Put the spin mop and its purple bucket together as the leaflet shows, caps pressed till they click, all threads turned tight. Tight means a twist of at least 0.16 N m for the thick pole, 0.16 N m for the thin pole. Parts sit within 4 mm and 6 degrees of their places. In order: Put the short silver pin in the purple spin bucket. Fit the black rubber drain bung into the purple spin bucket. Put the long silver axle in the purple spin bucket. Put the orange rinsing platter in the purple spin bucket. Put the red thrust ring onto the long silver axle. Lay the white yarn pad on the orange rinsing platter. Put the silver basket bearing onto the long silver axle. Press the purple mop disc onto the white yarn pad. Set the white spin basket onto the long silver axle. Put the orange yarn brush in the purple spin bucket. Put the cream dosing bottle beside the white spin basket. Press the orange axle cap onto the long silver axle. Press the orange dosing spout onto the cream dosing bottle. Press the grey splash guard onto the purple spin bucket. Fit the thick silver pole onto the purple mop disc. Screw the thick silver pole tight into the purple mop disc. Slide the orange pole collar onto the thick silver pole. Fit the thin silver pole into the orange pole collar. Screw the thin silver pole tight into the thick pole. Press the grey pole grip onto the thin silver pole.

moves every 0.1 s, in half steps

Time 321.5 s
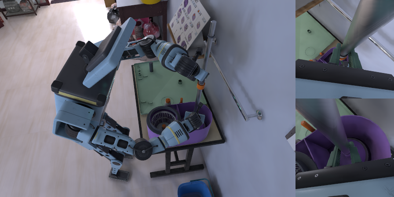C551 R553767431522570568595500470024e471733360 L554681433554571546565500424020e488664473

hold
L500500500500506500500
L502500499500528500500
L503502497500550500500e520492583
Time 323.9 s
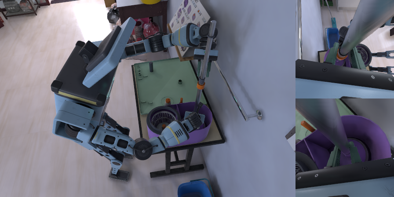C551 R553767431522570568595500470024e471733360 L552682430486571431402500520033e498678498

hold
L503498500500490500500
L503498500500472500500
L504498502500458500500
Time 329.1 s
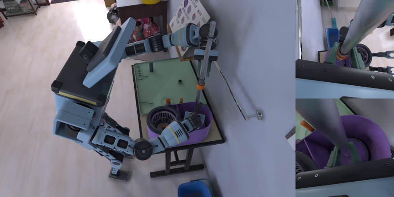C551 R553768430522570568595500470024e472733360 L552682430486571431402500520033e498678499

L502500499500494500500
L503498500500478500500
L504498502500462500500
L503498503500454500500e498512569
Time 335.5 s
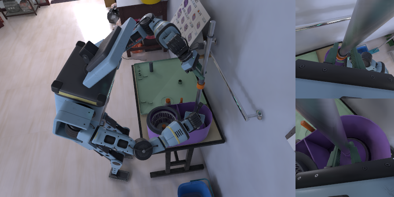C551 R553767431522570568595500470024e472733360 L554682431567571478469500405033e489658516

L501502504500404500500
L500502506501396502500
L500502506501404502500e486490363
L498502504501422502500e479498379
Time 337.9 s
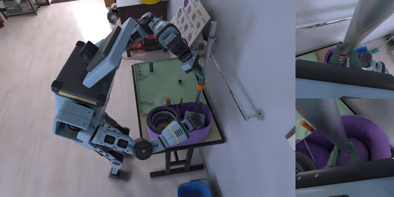C551 R553768431522571567595500469024e472733360 L554683431563570467454500411020e488656516

L499502496498578501500e513550552
L497500497498576501500
L497500497498576501500e529578510
Re500502500 L497500497500578500500e540596479
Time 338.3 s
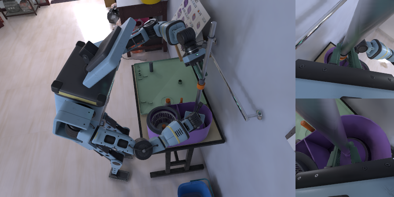C551 R552768431521571567595500470024e472733360 L553683430534571438413500451020e492670523

L497500500500578500500e535580452
L497500500498572501500
L496502498497560500500
L496502498499550498500
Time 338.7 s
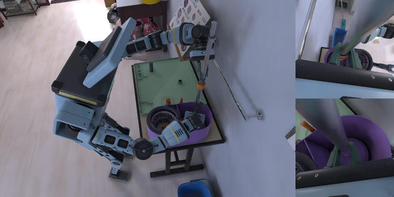C551 R553768431521571567595500470024e472733360 L553683430500571429400500500020e498680512

L497502500500546500500
L499502498500536500500
L499502498500518500500
L500502500500504500513
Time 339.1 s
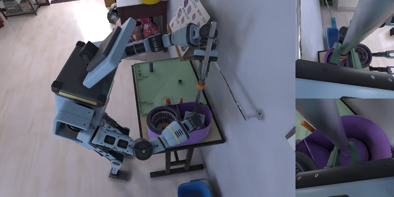C551 R552768431521570568595500470024e472733360 L552683430485571431402500521021e498677499

hold
hold
hold
L502498499500488500500
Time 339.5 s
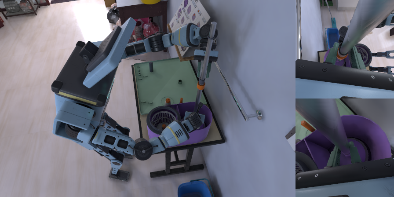C551 R552768431521570568595500470024e472734360 L552683430486571431402500520033e498677499

L503498500500468500500
L503498503500456500500
L503498503498454501500e494506568
L503496500500452500500e488486560
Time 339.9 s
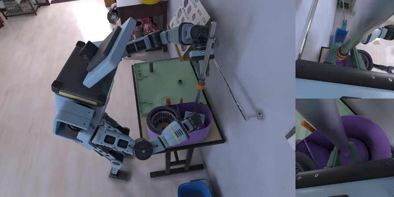C551 R553768431521570568595500470024e472734360 L553683430509571430401500487033e498680513

L503496500500442500500e478462563
L503500500500430500500e471440556
L503502503501426502500
L503500503500426503500e475440508
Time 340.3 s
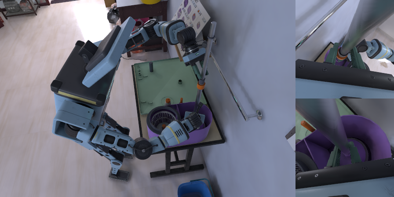C551 R552768431521570568595500470024e471733360 L554683430542571444420500440033e492670523

L504502502500426503500
L503500503501424502500
L503498503500418500500
L503500503500412500500e486444418
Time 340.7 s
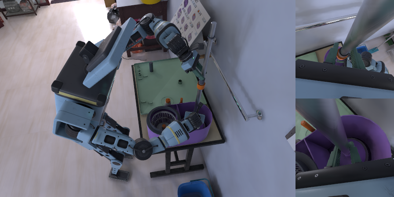C551 R553768431521570568595500470024e472734360 L554683431567571477467500405033e489658516

L501502504501402502500
L500500506501396502500
L498502504501404502500
L498502504501420502500e482500376
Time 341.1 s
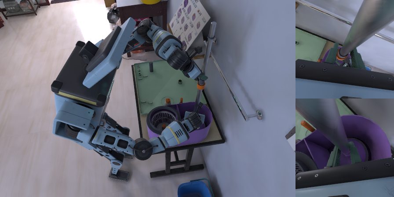C551 R553768431521570568595500470024e472733360 L554682432565571526537500407033e486652490

L498504504501430502500
L497500503503450500500
hold
L498500501500496500500
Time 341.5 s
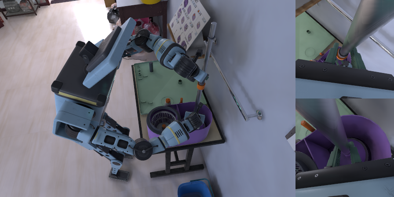C551 R553768430521570568595500470024e472733360 L554682433555571544563501422033e483655473

L500500503
L500500500500502500467
hold
hold
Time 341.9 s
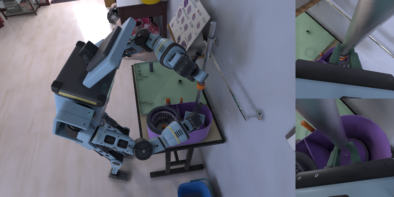C551 R553768431521570568595500470024e472733360 L554683433555571544562500422020e483655473

hold
hold
L503500500499520498500
L503502497499546498500e506472579
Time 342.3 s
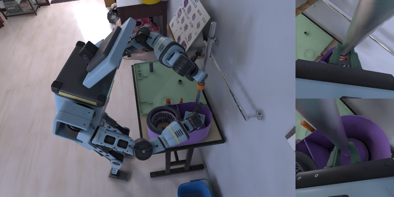C551 R553768430521570568595500470024e472733360 L554683432560571538553500415020e484654476

L503502500497564500500
L503502497497578500500
L502500496499588498500e510502627
L500500494499592498500
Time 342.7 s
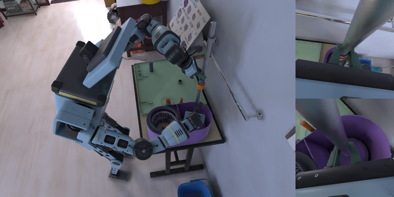C551 R553768431522571567595500470024e472733360 L554683432571571497496500400020e486651501

L499500493499594498500
L499500496500588500500e512548592
L497498497498582501500
L497498497500580500500
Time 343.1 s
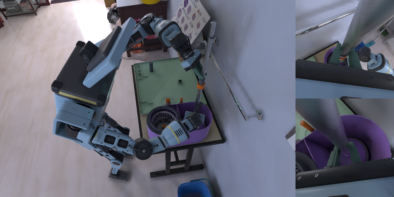C551 R553768431521571567595500470024e472733360 L554683430555571455437500422020e489660520

L497498497499578498500e523568525
Re500502500 L497498497499576498500e533584499
L496496498499578498500e537588469
L497498500497580500500
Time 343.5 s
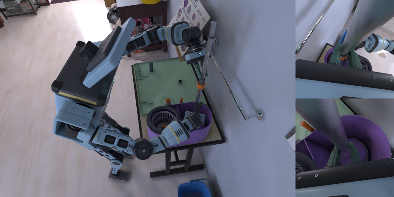C551 R553767431521571567595500470024e472733360 L553683430521571433405500470020e495677520

L496500501497570500500
L494498500499554498500
L496500498500544500500
L499500498500544500500
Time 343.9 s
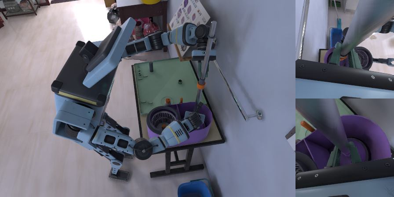C551 R553767431521571567595500469024e472733360 L553683430492570429401500511020e498679507

L497500500500536500500
hold
L498500501500504500513
hold
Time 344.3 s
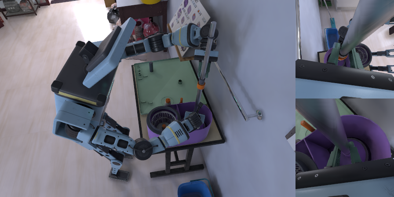C551 R553768430521570568595500470024e472733360 L552683430484571431403500523032e498677498

L501500502
hold
L502500499500490500500
L503498500500474500500
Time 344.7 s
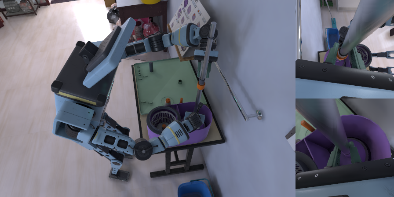C551 R553768430521570568595500470024e471733360 L552683429488571430402500518033e498677500

L504498505500460500500
L503498503500456500500
L501498502500456500500
L502496499500450500500e485484560
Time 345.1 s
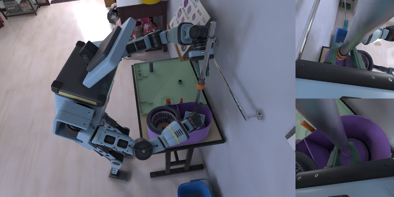C551 R553768430521570568595500470024e472733360 L553683430511571430401500484033e497681514

L504496499498436501500e475452563
L504500502500428503500e469432547
L503502503500426503500
L503498503500426500500e474434501
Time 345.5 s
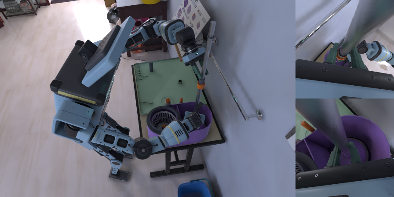C551 R553768431521570568595500470024e471732360 L554682430545570445423500436033e492668523

L503508503501424502500
L503496503501420502500
L503496503500416500500
L502502506501410502500e486448409
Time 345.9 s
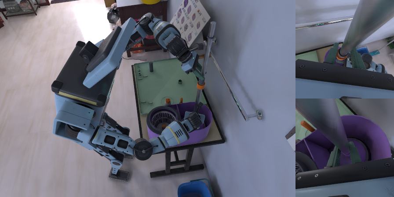C551 R553768431522570568595500470024e472734360 L554683431568571481473500404033e488656515

L502502506500402503500
L498500504500398500500
L498504504501408502500
L498502504501422502500e482506376
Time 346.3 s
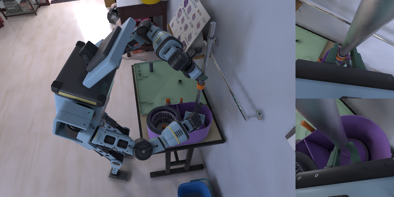C551 R553768431522570568595500470024e471733360 L555682433564571529542499409033e486652488

L497504503501434502500
L496500501500462500500
hold
hold
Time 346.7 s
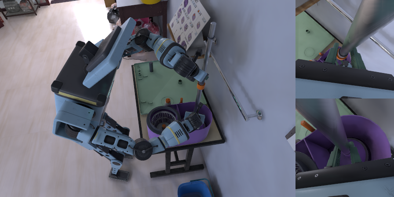C551 R553768431522570568595500470024e471734360 L554683433555571543562499422033e483654474

hold
L499500498500500500467
hold
hold
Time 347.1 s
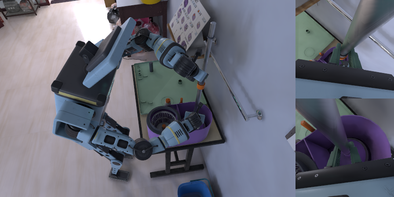C551 R553768431522570568595500470024e471733360 L554683433555571544562499422020e483654474

hold
L503500500500506500500
L504502499500532500500
L504504499500558500500e509472589
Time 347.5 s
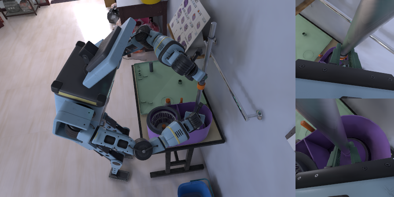C551 R553768430522570568595500470024e472733360 L554683432562571534549500413020e484653478

L502504499500572500500
L500504497500582500500
L502504496500588500500e511510622
L502504496500588500500
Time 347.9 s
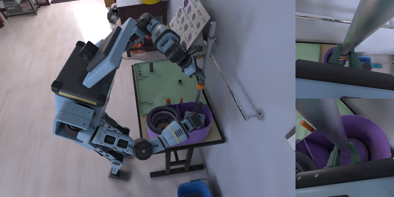C551 R553768431522571567595500470024e472733360 L554683432570571492490500401020e486651503

L499502496500586500500
L499502496500586500500e511548582
L499502496500580500500
L497502497500572500500
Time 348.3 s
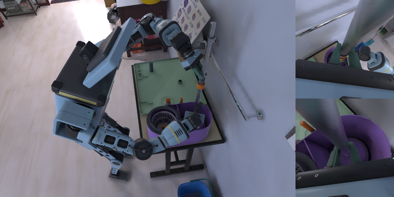C551 R553768431522571567595500469024e472733360 L554683431554571454435500424020e489660521

L497502497500566500500
L499502498499564498500
L499502498499564498500
L497502500500562500500e519532476
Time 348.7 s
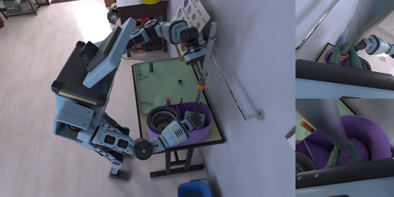C551 R553768431522571567595500469024e472733360 L553683430527570435408500461020e493671523

L496502498500562500500
L495502497500564500500
L496502498500558500500
L497502497500550500500
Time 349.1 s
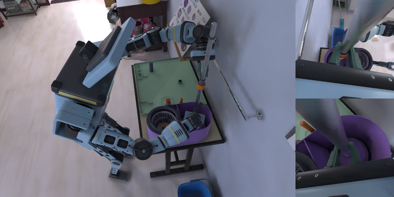C551 R553768431522571567595500469024e472733360 L553683430497571429400500503020e496675512

L497502500500546500500
L496502498500534500500
hold
L498502501500504500500
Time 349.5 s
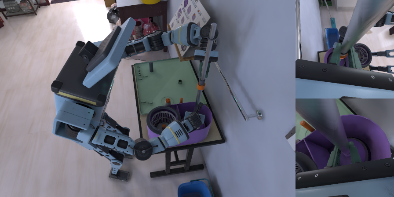C551 R553768430522570568595500469024e471733360 L552683430484571431402500522020e497674499

L500502503
hold
hold
L499502498500500500515
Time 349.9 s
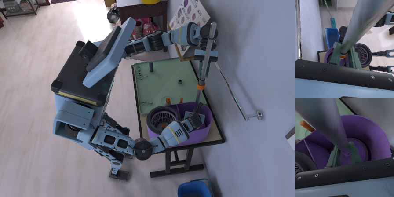C551 R553768430522570568595500469024e471733360 L552683430484571431402500522020e497674500

L500500500
hold
hold
hold
hold
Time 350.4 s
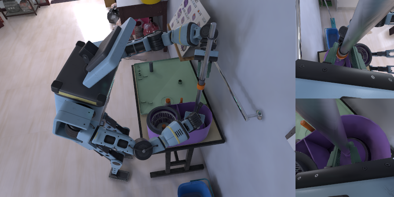C551 R553768430521571568595500470024e472733360 L552683430484570431403500522035e497675500

L502498499501482502500
L503498500501464502497e495504575
L503498503500456500500
L503498503500456500500
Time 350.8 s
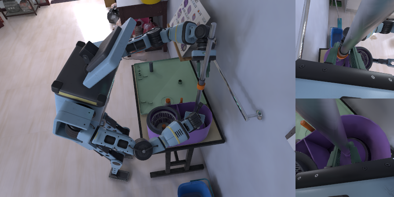C551 R553768431522571567595500470024e472734360 L553683430499571429400500501032e496675511

L503496500500452500500e483482561
L503498500500442500500
L503498503500434500500
L503500503500428500500e472446526
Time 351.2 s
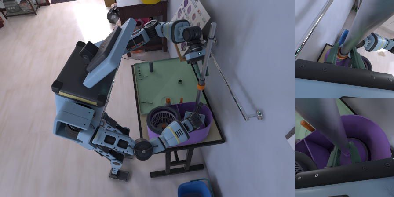C551 R553768430521571567595500470024e472734360 L553683430529571435409500459032e492670522

L504500502500426500500
L503500503501428502500
L503502503501426502500
L503500503500420500500
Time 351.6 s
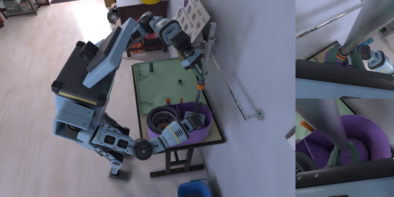C551 R553768431522571567595500470024e472733360 L554683431558571461444500417032e487657520

L503500503500414500500e481442419
L501502504501406502500
L500502506501398502500e484468367
L500504506501402502500
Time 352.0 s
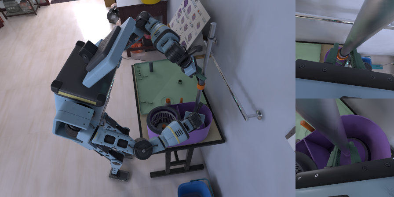C551 R553768431522571567595500470024e472733360 L555683432570571507509500400032e484647498

L498500504500414500500
L498502504500426500500
L497502503501446502500
L496502501501474502500
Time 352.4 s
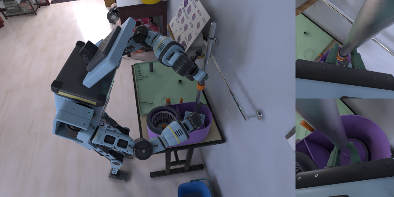C551 R553768430521571567595500470024e472733360 L554683433556571542560500420032e482652474

hold
hold
hold
L502500499500500500468
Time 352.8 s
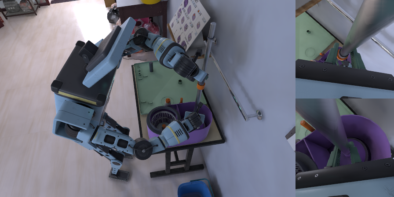C551 R553768431522571567595500470024e472733360 L554683433555571544562500422032e482653473

hold
hold
hold
L500502500500516500500e498482525
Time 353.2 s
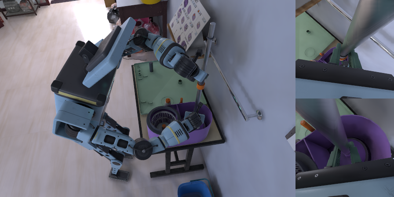C551 R553768431522571568595500470024e471733360 L554683433555571544563500422020e482653472

L503502497500544500500
L503504497498564501500
L502504499498574501500e507478614
L502504496498578501500
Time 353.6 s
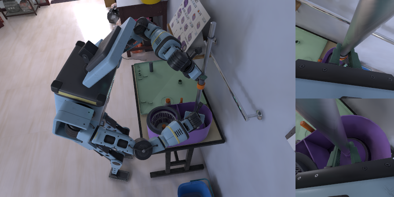C551 R553768431522571567595500469024e471733360 L555683433569570519527500404021e483647491

L499502493498580501500
L500502494498576501500e511522600
L499502496500572500500
L499502496500566500500
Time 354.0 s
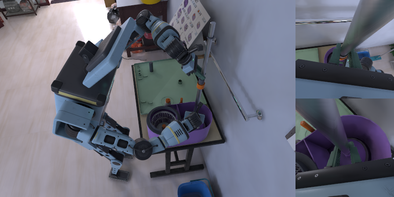C551 R553768431522570567595500469024e471733360 L554683431568571480472500404021e485650512

L500502497500564500500
L499502496500564500500e513544549
L497500497500564500500
L499500498500564500500
